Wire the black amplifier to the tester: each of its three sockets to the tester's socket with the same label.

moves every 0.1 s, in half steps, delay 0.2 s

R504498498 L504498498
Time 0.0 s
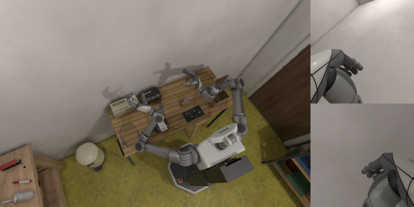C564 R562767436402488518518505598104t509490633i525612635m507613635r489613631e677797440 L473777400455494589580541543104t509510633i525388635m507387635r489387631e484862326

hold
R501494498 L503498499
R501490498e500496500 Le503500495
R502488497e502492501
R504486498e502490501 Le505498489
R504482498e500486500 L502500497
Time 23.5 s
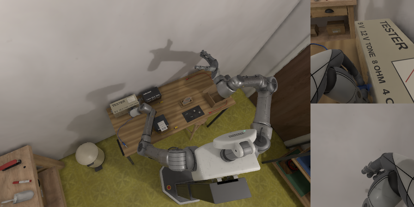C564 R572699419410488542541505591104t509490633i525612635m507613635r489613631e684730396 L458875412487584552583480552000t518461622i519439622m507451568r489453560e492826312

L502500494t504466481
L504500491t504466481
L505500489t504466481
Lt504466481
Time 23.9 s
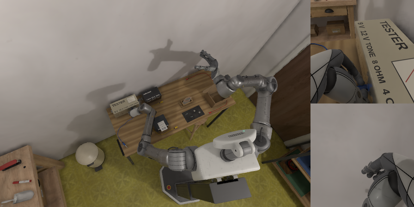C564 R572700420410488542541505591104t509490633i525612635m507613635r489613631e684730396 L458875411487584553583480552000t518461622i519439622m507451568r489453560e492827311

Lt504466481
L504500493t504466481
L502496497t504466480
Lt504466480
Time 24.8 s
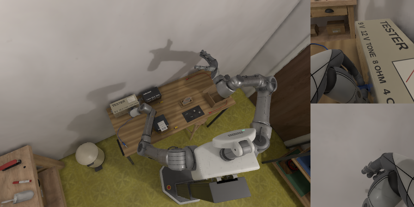C564 R571699420410488542541505591104t509490633i525612635m507613635r489613631e684729396 L458874411487584552583480552000t518461622i519438623m507451568r489453560e492827310

Lt504467480
L501498498t504466480
Lt504466480
Lt504467480
Lt504467480
Lt504467480
L501498498500500500500t502480491i504519489
Lt500498499i500502499
Lt500501500i500499500
hold
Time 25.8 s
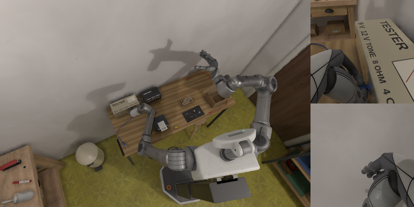C564 R571699420410488541541505591104t509490633i525612635m507613635r489613631e684729396 L458874411487584552583480552000t518461622i519439623m507451568r489453560e492827311

Lt500501500i500499500
Li500499500
Lt499504500i499496500
Lt499506499i499494500m500501505r500502505
Lt499506500i499494501m500501506r500503507
Lt500502500i500498501m500500506r500503507
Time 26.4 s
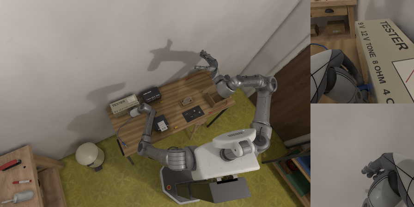C564 R571699420410488542541505591104t509490633i525612635m507613635r489613631e684729396 L458874411487584552583480552004t517464622i519435623m507451568r489453560e492827311

L503490495m500500507r500501506
L506476487i500501500m500500506
L507462478502504501500m500500502r500500503
L505450472502510501500m500500502
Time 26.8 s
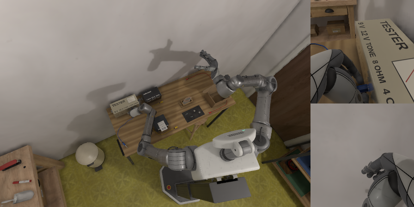C564 R571699420410488542541505591104t509490633i525612635m507613635r489613631e684729396 L459874411487584552583480552011t517469622i518430624m507452575r489456568e492827311

L496452466502522501500
L487470455501538503500e448484424
L480490451502548504500m500500501e437474404
L479498449503554502500e437464400
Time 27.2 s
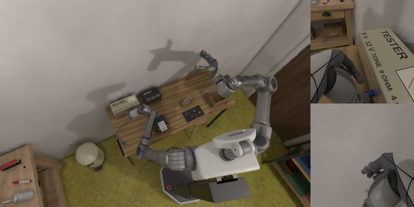C564 R572699420410488541541505591104t509490633i525612635m507613635r489613631e684729396 L459865406491584554587480545010t517468622i518431624m507453579r489456571e488827303

L479500449505556503500e441456402
L479500449504554505500e443448406
L479500449504554505500e444440414
L480500451503554502500e445430424
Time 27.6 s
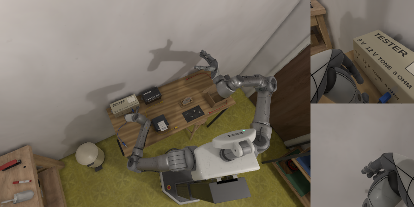C564 R571699419410488541541505591104t509490633i525612635m507613635r489613631e684729396 L455864396510583555598482509010t517468622i518431624m507453580r489456571e475820281

L480500451503556502500
L479500452505556503500
L479498452506554502500
L479498452504554501500
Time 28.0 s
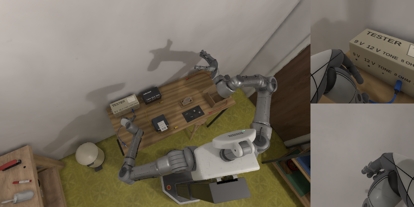C564 R571699420410488541541505591104t509490633i525612635m507613635r489613631e684730396 L452865385528582549594485470010t517468622i518431624m507453580r489456571e464806265

L478500454504554501500
L478500454504554501500
L480500455504554501500
L478498454507554500500
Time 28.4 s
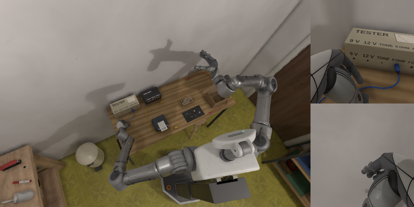C564 R571699419410488541541505591104t509490633i525612635m507613635r489613631e684730396 L448865375545581537575488435010t517468622i518431624m507453580r489456571e453786259

L474496453507552500500e470408581
L470494451504552501500e484448571
L476496450503554499500
L480498451503556499500
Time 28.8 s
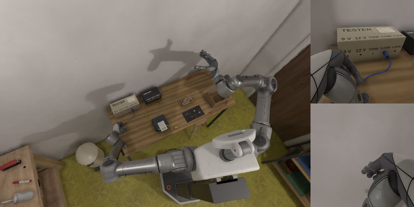C564 R571700420410488542541505591104t509490633i525612635m507613635r489613631e684730396 L444866366556580521544492411010t517468622i518431624m507453580r489456571e444764272

L484498453503556499500
L485498454504556498500
L485500454504554498500
L484500456502554497500
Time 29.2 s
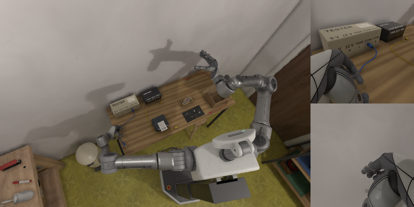C564 R571699419410488541541505591104t509490633i525612635m507613635r489613631e684730396 L440866355559580500506495400010t517468622i518431624m507453580r489456571e443763281

L485498458502554497500
L488498461503550499500
L491498467503540499500
L494498477501528498500
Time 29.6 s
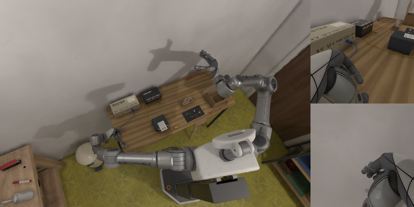C564 R571699420410488542541505591104t509490633i525612635m507613635r489613631e684730396 L436866344557580479467499406010t517468622i518431624m507453580r489456571e445772289

L499498487500518500500
L503498492
L502496497
hold
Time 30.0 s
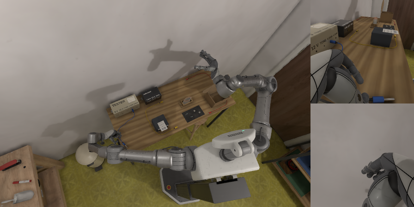C564 R571699420410488542541505591104t509490633i525612635m507613635r489613631e684730396 L434867339551580469447501415010t517468622i518431624m507453580r489456571e448778295

hold
L512508493t500501500i500498500
L522518486
L532530478
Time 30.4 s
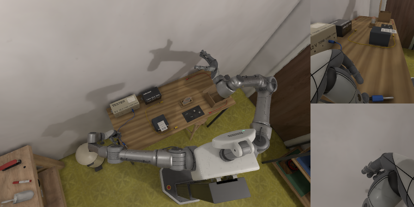C564 R571699420410488542541505591104t509490633i525612635m507613635r489613631e684730396 L434867339551580468447500415010t517468622i518431624m507453580r489456571e448778295

L536536476t500501500
L534538477
L528536480500502500500
L519530489
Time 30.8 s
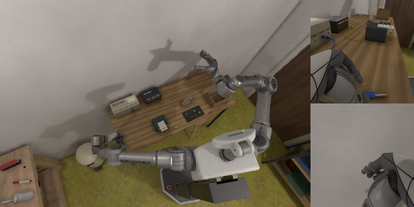C564 R571699420410488541541505591104t509490633i525612635m507613635r489613631e684730396 L440874334551580468446500416012t516469622i518429624m507453580r489456571e448778292

L511526495
L505520496
L504514498
L503506499
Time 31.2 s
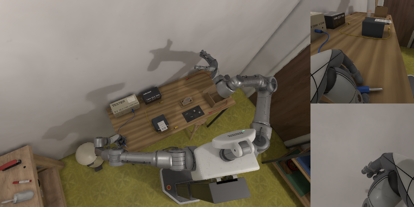C564 R571699420410488542541505591104t509490633i525612635m507613635r489613631e684730396 L443881333551580467446500416012t516470622i518429624m507453580r489456571e449783291

L503502499
hold
hold
Lt500499501i500502500
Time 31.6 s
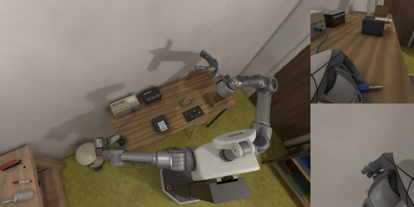C564 R572699419410488541541505591104t509490633i525612635m507613635r489613631e684730396 L443882332551580467446500416012t516469622i518429624m507453580r489456571e451786292

L501504498t501496501i500505500
hold
L504502498t500496500i500505500
Lt500496500i500505500
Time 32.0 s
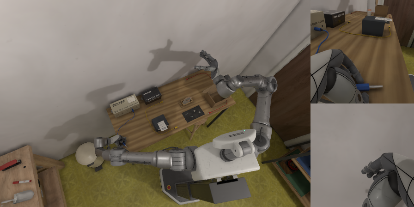C564 R572699419410488541541505591104t509490633i525612635m507613635r489613631e684730396 L443882332551580467446500416009t517468622i518432623m507453580r489456571e451786292

Lt501496500
Li501504501
Li501503499
L504502498t501489496i502512494m500500498r500500498
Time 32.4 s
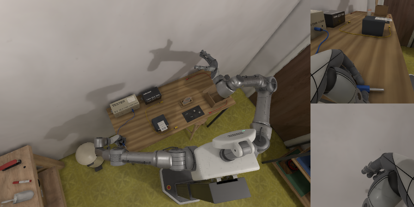C564 R571699420410488542541505591104t509490633i525612635m507613635r489613631e684730396 L443882333551580467446500416004t517464622i519436624m507453580r489456571e451786292

Lt502481493i504519489m500500496r500500497
Lt502478491i504521487r500500497
Lt502478492i504519489m500500497r500500497
L506498499t502478491m500500497r500500497
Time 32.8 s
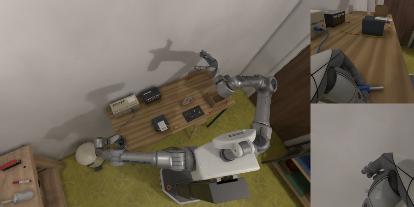C564 R571699419410488541541505591104t509490633i525612635m507613635r489613631e684730396 L443882332551580467446500416001t517463621i519439622m507453577r489456569e451786292

L506484499t502478491m500500497r500500497
L506466502500498500500t502478491i504519489m500500497r500500497
L510446509500488500500t502483494i503515493m500500497r500499497
L520440523498474499500t501489497i502510496m500500497r500499497
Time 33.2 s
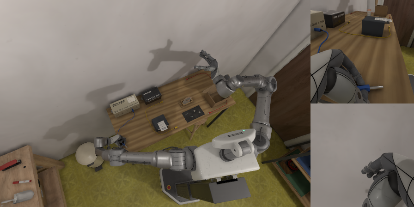C564 R571700420410488542541505591104t509490633i525612635m507613635r489613631e684730396 L443881333551580467446500416001t518463621i519439622m507453573r489456565e450784291

L532454538498460499500t501490497i502509496m500500497r500499497
L541474550497450498500t501487495i501512494m500499497r500499498e487450472
L545486555497446498500t502485494i502514492
L546492557496444499500t502483493i502516491r500498499
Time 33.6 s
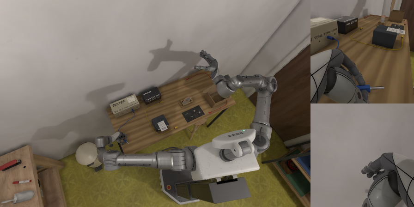C564 R571699419410488541541505591104t509490633i525612635m507613635r489613631e684730396 L448871339557579477465498406001t517463622i520439623m507453570r489455561e445770285

L545494555497444501500t502480492i502518489
L545492555497444501500t502478491i502520488
L548492554497444501500t503478491
L552494555497444498500t502479491
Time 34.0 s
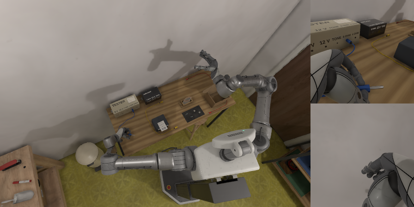C564 R571700420410488541541505591104t509490633i525612635m507613635r489613631e684730396 L458870353562578499505495400001t518463622i520439622m507452568r489453560e443763278

L552494552497446498500t503479491
L547492548496450499500t503479491
L542492548496448499500t502479491
L542492552498444499500t502479491e609678446
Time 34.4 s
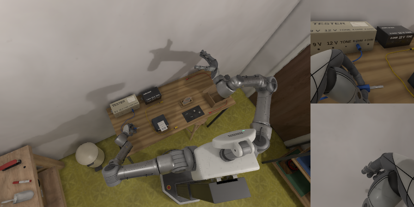C564 R571699420410488541541505591104t509490633i525612635m507613635r489613631e684730396 L468868366560578520542491410001t518463622i519439622m507452568r489453560e447772265

L544492553498442499500t502479491
L546494557498442499500t502479491
L549494560498442499500t502479491
L552494559499444497500t502479491
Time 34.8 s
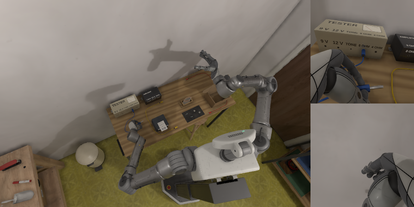C564 R571699419410488541541505591104t509490633i525612635m507613635r489613631e684730396 L477867378549578540573488433001t518463622i519439622m507452568r489453560e467805253

L553494557499444497500t502479491e628598579
L552494559499444497500t502479491e625580594
L554494560499444494500t502479491e623564604
L556494560499444494500t502479491e617548610
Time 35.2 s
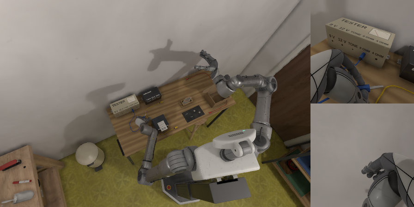C564 R571699420410488542541505591104t509490633i525612635m507613635r489613631e684730396 L486865391531577556594486468001t518463622i519439622m507452568r489453560e494831264

L558494561498444496500t502479491e592528615
L557496562498444496500t502479491e560508618
L553500565499444497500t502479491e539494621
L550506562499448497500t502479491e532484621
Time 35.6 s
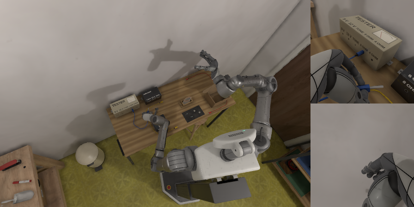C564 R572699420410488542541505591104t509490633i525612635m507613635r489613631e684730396 L496864404509577563598481508001t518463622i519439622m507452568r489453560e516841285

L535520555499458497500t502479491e531482601
L520536545499472497500t502479491e529484575
L508542527499486497500t502479491
L500536514t502479491
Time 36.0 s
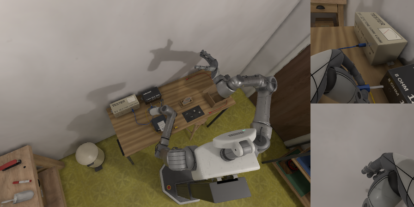C564 R572700420410488542541505591104t509490633i525612635m507613635r489613631e684729396 L503868417489577563589480541001t518463622i519439622m507452568r489453560e524839308

L498522503t502479491
L498506499t502479491
Lt502483493i503516491m500499499
Lt501488496i502511495r499500499
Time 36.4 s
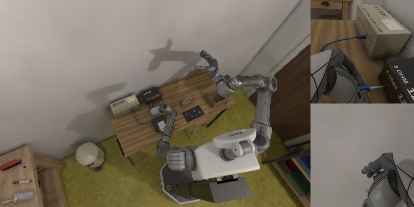C564 R572699420410488542541505591104t509490633i525612635m507613635r489613631e684729396 L504874420487577563587479544001t518463622i519439622m507452568r489453560e527837314

Lt501491497i501508496
Lt501491497
Lt501491497
L497498498
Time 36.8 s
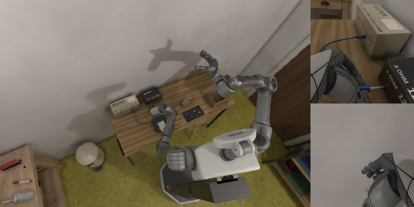C564 R572699420410488542541505591104t509490633i525612635m507613635r489613631e684729396 L504874420487577563587479544002t517463622i519438623m507451567r488453559e527838314

hold
hold
hold
L501498498500498500500
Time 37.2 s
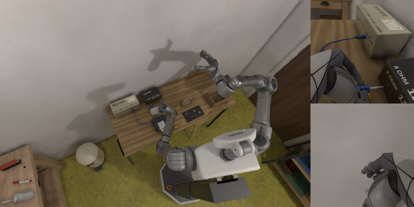C564 R572699420410488542541505591104t509490633i525612635m507613635r489613631e684729396 L503874420487577563587479544002t517463622i519438623m507451567r488453559e526837314

L499498502497494498500
L498498506494488498500
L497498508492484497500
L499500509492484497500
L497498508495488497500
